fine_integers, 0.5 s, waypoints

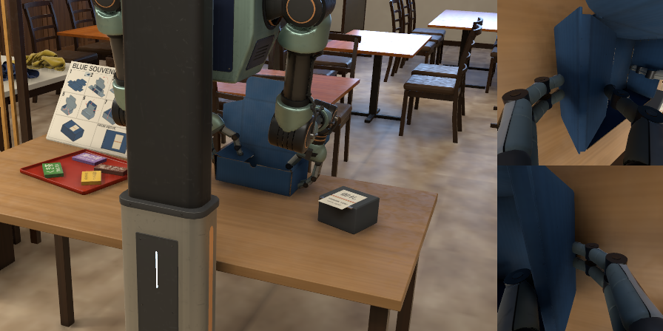R 482 -126 18, 7 22 -97, 4 -98 -22, 3, tips 0 -25 143, 12 -4 144, -12 -5 143. L 482 118 66, 7 -54 -84, -5 -84 54, 54, tips 0 42 146, 12 -29 147, -12 -29 147. Base. Camera -1281 -653 715, 88 35 -33, 38 -92 3
48226,-12569,1809,-29191,-526,-1072,338,0,-2453,14340,1151,-358,14397,-1151,-452,14346,48224,11847,6607,25649,-384,1139,5397,0,4182,14551,1151,-2933,14661,-1151,-2915,14679,0,0,0

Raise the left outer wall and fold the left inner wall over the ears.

47998,-12543,1097,-29237,-543,-968,0,0,-44,13318,1152,-2028,13415,-1152,-1759,13581,48260,12221,8723,24114,-444,1048,2877,0,3381,14463,1152,-2027,14557,-1151,-1935,14540,-1,1,-1
